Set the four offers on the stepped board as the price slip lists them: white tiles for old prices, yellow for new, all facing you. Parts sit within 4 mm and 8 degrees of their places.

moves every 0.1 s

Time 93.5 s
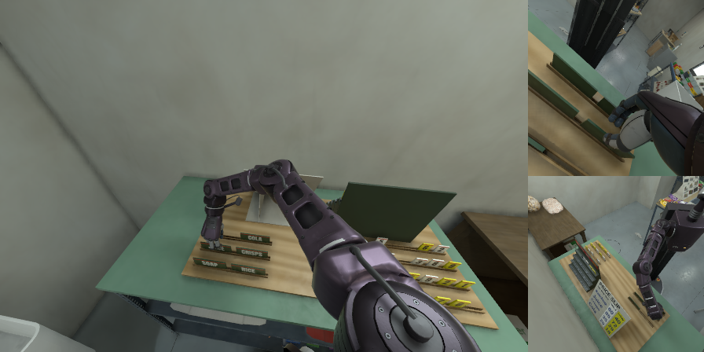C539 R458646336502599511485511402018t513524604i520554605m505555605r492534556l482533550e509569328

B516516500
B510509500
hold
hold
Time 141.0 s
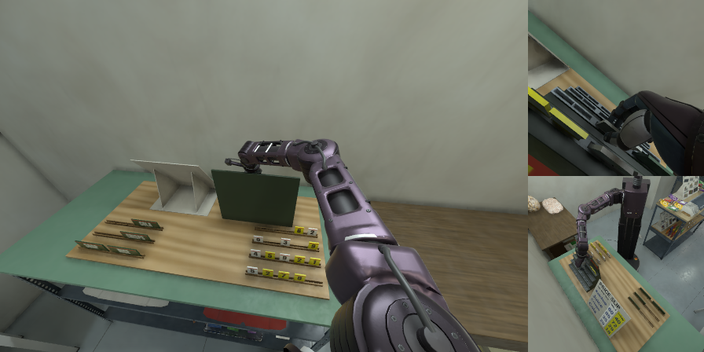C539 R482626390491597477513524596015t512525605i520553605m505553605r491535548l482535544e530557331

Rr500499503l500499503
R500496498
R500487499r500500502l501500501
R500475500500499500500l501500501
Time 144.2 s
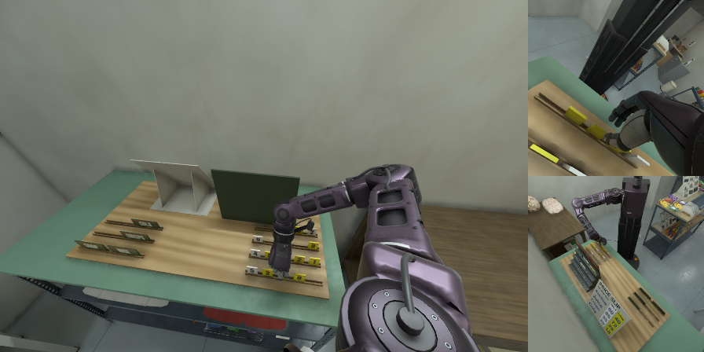C539 R514648312502599510483510402018t513524605i520555605m505555605r491534555l482533549e568565319

hold
R500504498
R500500499
hold
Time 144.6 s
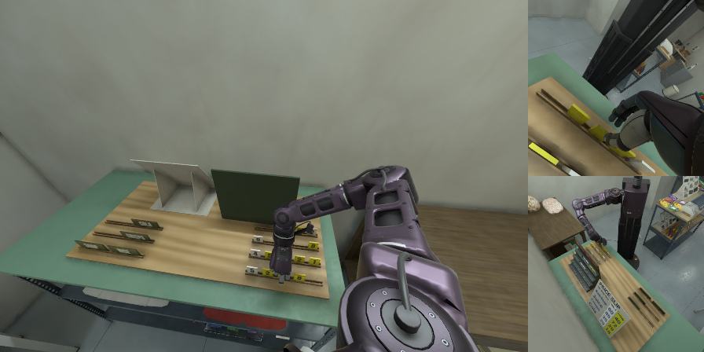C539 R514650312501599510485510402018t513524605i520555605m505555605r491534555l482533549e567567320

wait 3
R499500500
hold
hold
R499507500500499499500
R499515500
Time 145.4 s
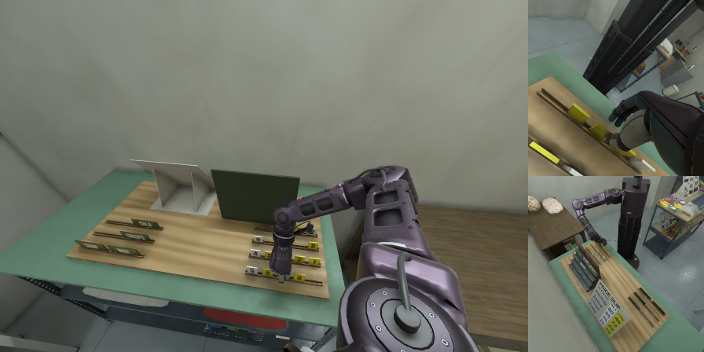C539 R514651312502599510486510402018t513524605i520555605m505555605r491534555l482533549e566567320

R499519500
R499517500
R499510500
hold
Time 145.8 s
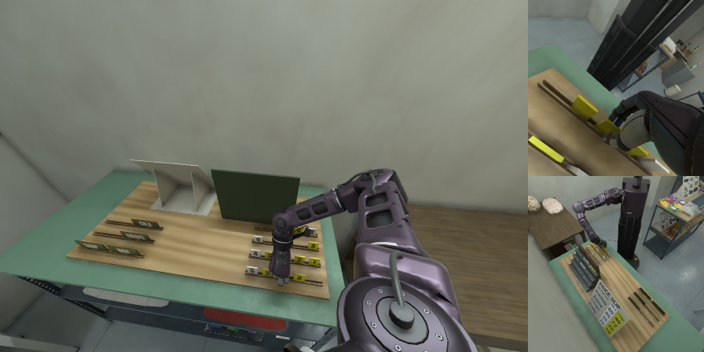C539 R514657312502599510486510401018t513524605i520555605m505555605r491534555l482533549e563570321

R500500499
Rt500507499i500495500m500496500l501499501
hold
Rt500506500i500495500m500496500
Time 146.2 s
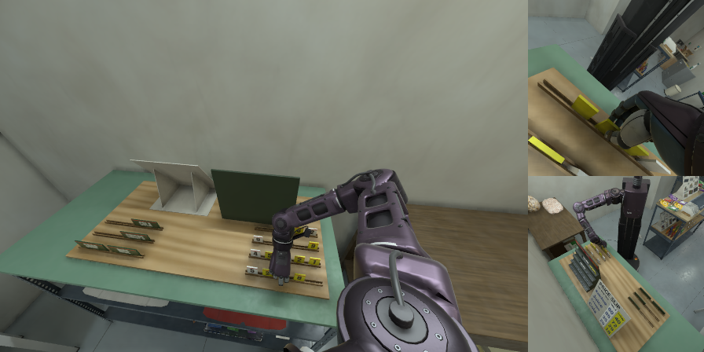C539 R514657313502599510486510402008t513530604i520551605m505551605r492534555l482533550e563570321

Rt500504500i500495500m500496500
Rt500504500i500495500m500496500
Rt500505500i500495500m500496500
Rt500501500i500498500m500496500
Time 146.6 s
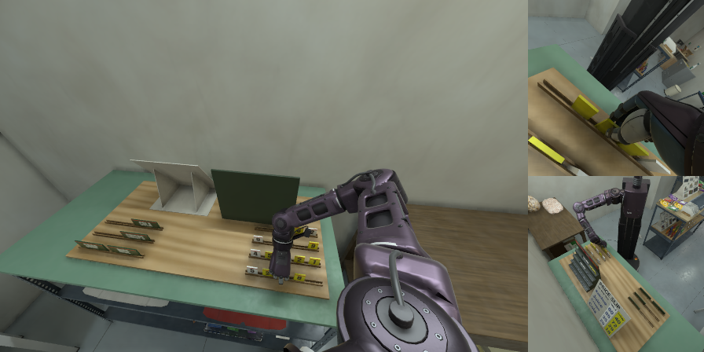C539 R514657313502599510486510402002t513533605i521547606m505547605r492534555l482532550e563570321

Rt500499499i499500499
Rt501506498i499496499m500499499l500500499
R499500499t501512496i499495498m500498498r500500498l500500498
R499499499t501513496i499494498l501500498
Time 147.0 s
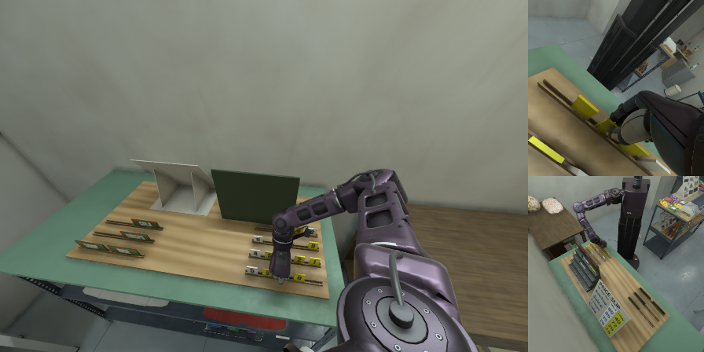C539 R514657312502599510486510402001t513533604i520546606m505547605r492534555l482533549e563570321

R499493499t501511496m500496498r500500498l501500498
R499484499r500500498l501500498
R499474499t501510497r500500498e510486497
R500469499r500500498l500500498e512483496
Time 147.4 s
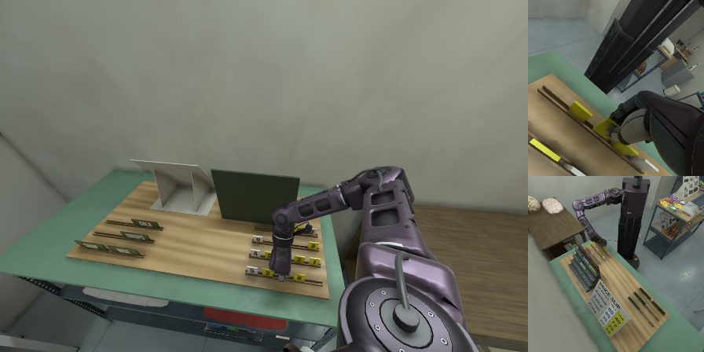C539 R514650312502599510486510402000t513534604i520546606m506547605r492534552l483533547e565568320

R500471499500500500500
R499478499r500500498l500500498
R499488499
Rr500500498l500501498
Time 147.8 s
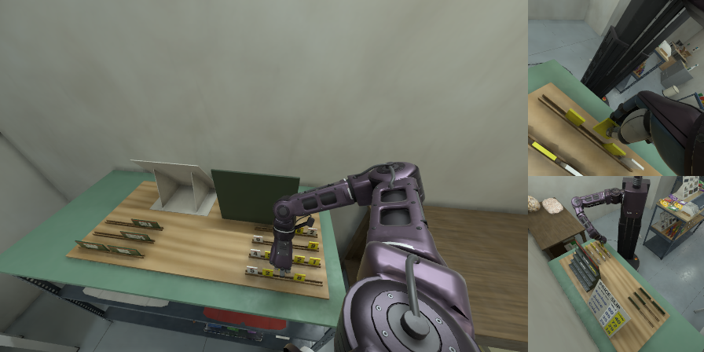C539 R514643312502599510486510402000t513534605i520546606m506547605r492534550l482533545e568564319

hold
hold
R497491503500503499500r500501499l500501499
R493482507500508499500
R487473515500516497500
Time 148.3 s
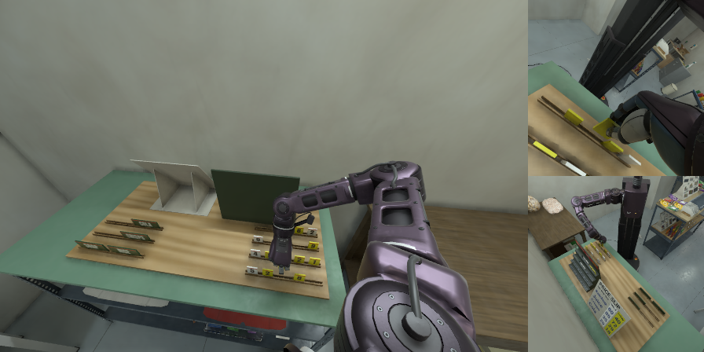C539 R513640314503599510482510402000t513534605i520546606m506547605r492534548l482534543e569563319

R482469522500524496500
R477466529500531495500r500501499l500501500
R474464533499535495500
R473463534499536495500
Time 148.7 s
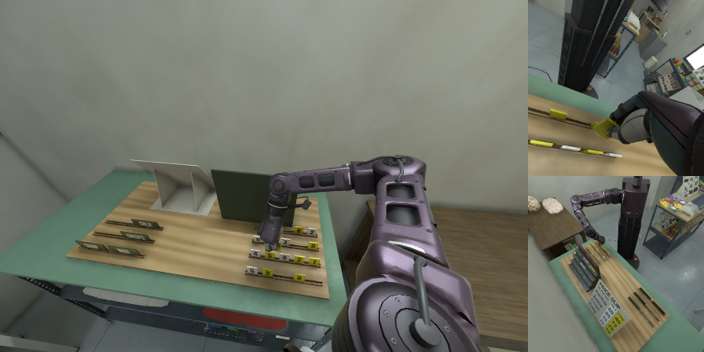C539 R505627324512599507447512416000t513534605i520546606m506547605r492535547l482535543e567560320

R473461533499537496500
R474459532499537496500
R474457532499537497500e489484505
R475456531499537497500e489480505
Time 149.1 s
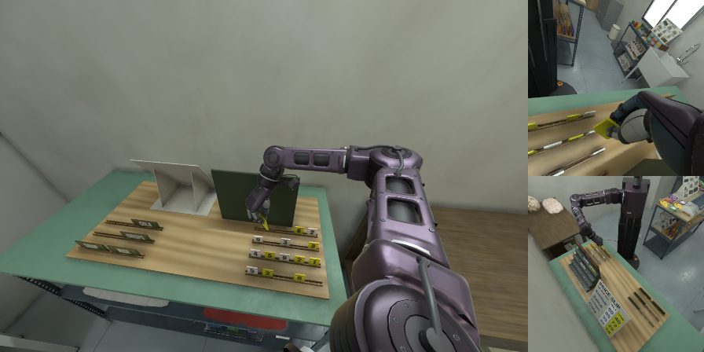C539 R495611337519598497414515451000t513534605i520546606m506547605r492535547l482535543e564555322

R476455531499537497500
R478455533499538497500
R479457535499538497500
R480461538500538497500
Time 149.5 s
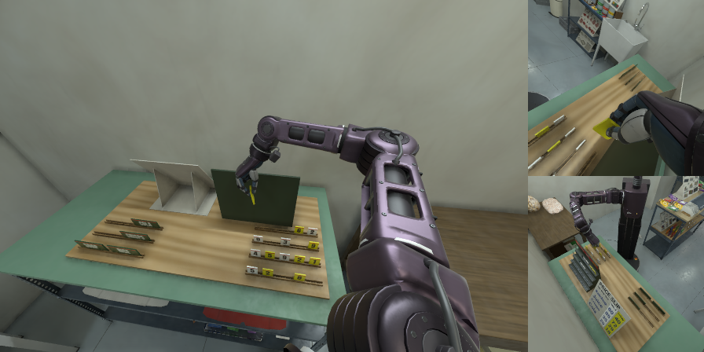C539 R487593350518597485402518499000t513534605i520546606m506547605r492535547l482535543e558547325

R481466541501537497500
R483474546501537497500
R484482549501537497500e468484507
R486491550501537497500e466487506
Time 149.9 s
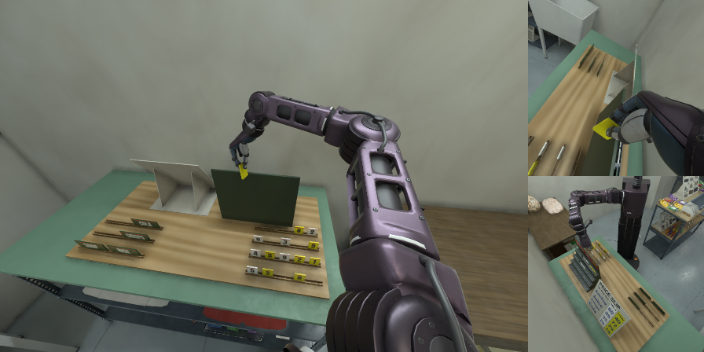C539 R480582368512596477414522546000t513534605i520546606m506547605r492535547l482535543e547541327

R487499550501538497500e462492506
R489510547502537496500e459498506
R489519542502537496500
R489529533502537495500
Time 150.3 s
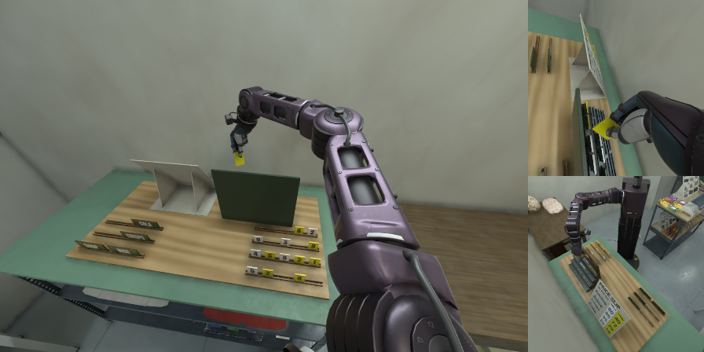C539 R475585386504596473448525582000t513534605i520546606m506547605r492535547l482535543e531539329

R489539523502537495500
R489551511502537494500
R490559502502536494500
R491560495502530494500
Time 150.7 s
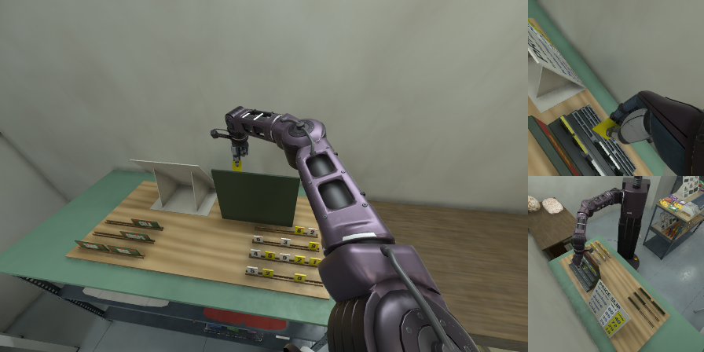C539 R471603393497596474496526596000t513534605i520546606m506547605r492535547l482535543e518547330

R493554491502522495500
R496541491501514497500e485517498
R498529493500508498500
R499514496
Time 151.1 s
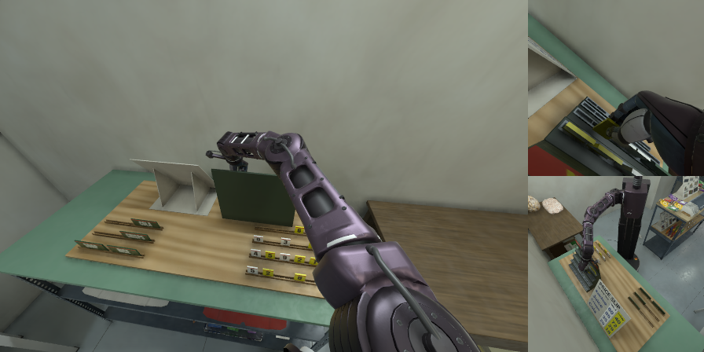C539 R469620390496597476519525595000t513534605i520546606m506547605r492535547l482535543e511553330

hold
hold
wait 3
R501499498
hold
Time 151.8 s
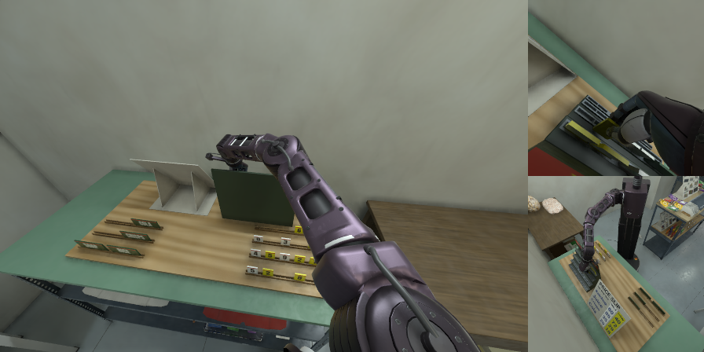C539 R468621390496597476519525595000t513534605i520546606m506547605r492535547l482535543e511554330

hold
hold
hold
R500499500
R500500503501500501500
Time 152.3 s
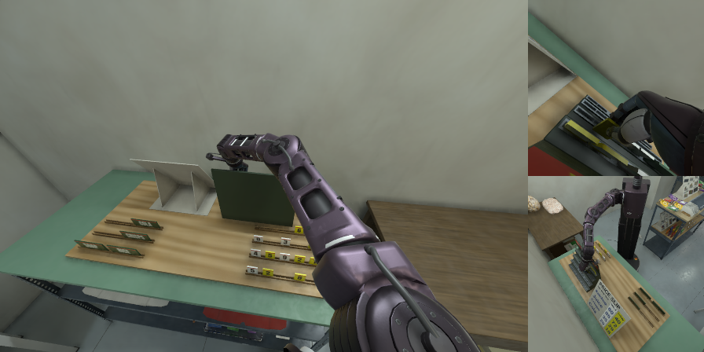C539 R469621390496597476519525595000t513534605i520546606m506547605r492535547l482535543e511554330

R501501504501501501500
R501501505
R501501504
R501500504
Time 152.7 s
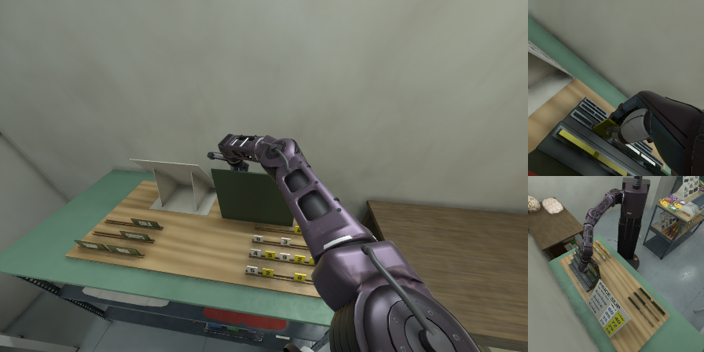C539 R469622393495597476520524595000t513534605i520546606m506547605r492535547l482535543e509556329

R500500502
R500502500
R500503498
R500504498i499495498m499495497r499501499
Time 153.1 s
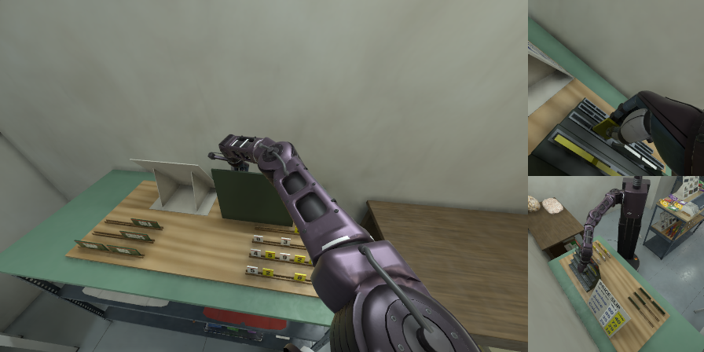C539 R469622394495597476520524595000t513534605i520546606m506547605r492535547l482535543e508558329

R500504498
R500503498
R500502497
R499502496
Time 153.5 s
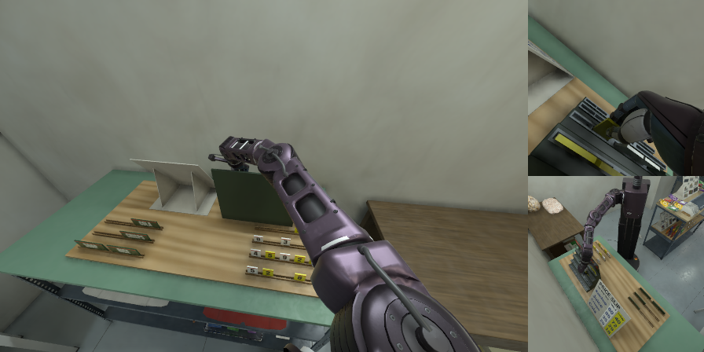C539 R469624393495597476520524595000t513534605i520546605m505547604r491536547l482535543e508559329

R499502495
R499502494
R500502494
R500502494
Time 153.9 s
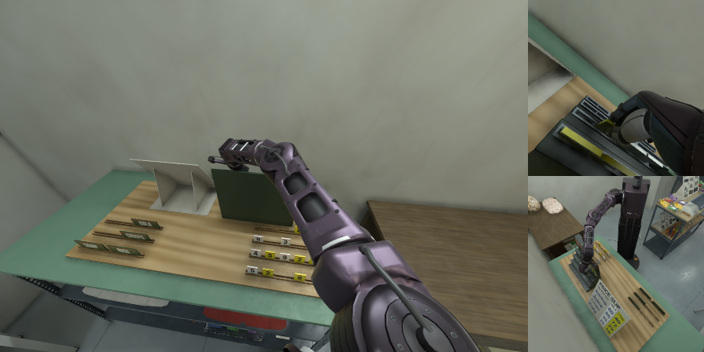C539 R469625392495597476520524595000t513534605i520546605m505547604r491536547l482535543e509558329

Ri499496499m500496499
hold
hold
Rt501509496
Rt500504498i500498499m500498499
